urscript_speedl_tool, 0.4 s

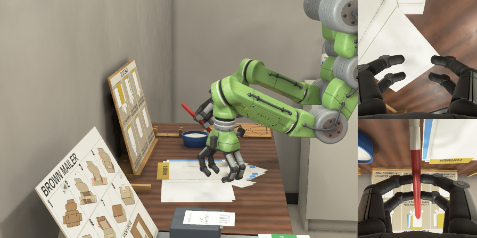R 62 492 1954, -71 71 1, -1 1 -100, 8, tips 18 -13 130, 18 11 130, -18 11 130, -18 -13 130. L 117 566 1606, -5 100 5, 71 7 -70, 44, tips 18 30 131, 18 -30 130, -18 -30 131, -18 30 130. Base. Camera 617, 0 24 97, 100 0 0

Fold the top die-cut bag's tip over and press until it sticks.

speedl(in_tool([0.041, 0.126, -0.031, -0.16, -0.01, -0.19]), a=5) # right
rq_move(255) # right
set_thumb([0.000, 0.000, 0.000]) # right
set_index([0.000, 0.000, 0.000]) # right
set_middle([0.000, 0.000, 0.000]) # right
set_ring([0.000, 0.000, 0.000]) # right
speedl(in_tool([0.000, 0.000, 0.000, 0.00, 0.00, 0.00]), a=5) # left
rq_move(165) # left
set_thumb([0.000, 0.000, 0.000]) # left
set_index([0.000, 0.000, 0.000]) # left
set_middle([0.000, 0.000, 0.000]) # left
set_ring([0.000, 0.000, 0.000]) # left
set_base([0.000, 0.000, 0.000])
